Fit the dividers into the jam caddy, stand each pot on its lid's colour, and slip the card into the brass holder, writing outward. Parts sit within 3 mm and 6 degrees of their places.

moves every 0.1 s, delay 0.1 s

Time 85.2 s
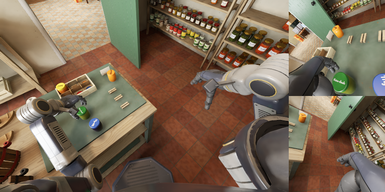C556 R548597319500600500482500598096t515488623i521606624m504606625r487607622l472604602e599605276 L411643326500600500491500400066t515494624i524412626m506413626r490460566l479461560e443634248

Li500504500m500505500
Lt500496500i500505500m500505500
Lt500496500m500505500
Lt500496500i500505500m500505500
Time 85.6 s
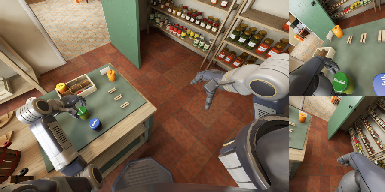C556 R548597319500600500482500598096t515488623i521606624m504606625r487607622l472604602e599605276 L411643326500600500491500400054t515488624i524418626m506420626r490460566l479461560e443634248

Lt500496500i500505500m500506500
Lt500496500i500505500m500506500
Lt500501500i500506500m500501500
Lt500496500i500502500m500502499
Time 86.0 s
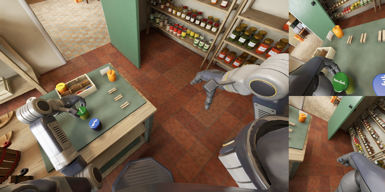C556 R548597319500600500482500598096t515488623i521606624m504606625r487607622l472604602e599605276 L411643326500600500491500400047t515486625i524423626m506424626r490460566l479461560e443634248

Lt500490499i499503499m500504498r500500498l500499498
Lt501485498i499504499m500506498r500500497l501500497
L499496499i499505499l501499497
L499489499t501486498i499507499m500508498r500500497l501499497
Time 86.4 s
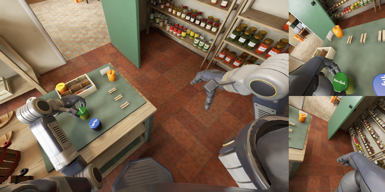C556 R548597319500600500482500598096t515488623i521606624m504606625r487607622l472604602e599605276 L411643326500600500491500400045t515485624i524423625m506425625r490460564l479461557e443634249

L499479500r500500497
L499468500l500500498
L495461504r500500497l500500498
L488460511
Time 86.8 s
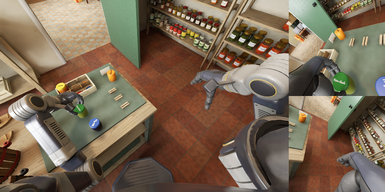C556 R548597319500600500482500598096t515488623i521606624m504606625r487607622l472604602e599605276 L411632326500600500491500400045t515484624i524424625m506425625r490460561l479460555e442631260

L478469519r500499497l500499498e490480549
L468482526
L463492531
L461498532i500507499r500499499l500499498
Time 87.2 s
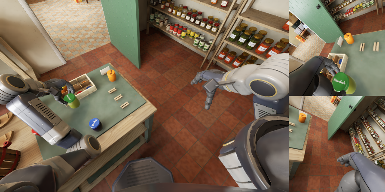C556 R548597319500600500482500598096t515488623i521606624m504606625r487607622l472604602e599605276 L400621336500600500491500400045t515484624i523424625m506425625r490459558l478459552e435622279

L463501531
L466502529
L472502524r499499499
L481501516
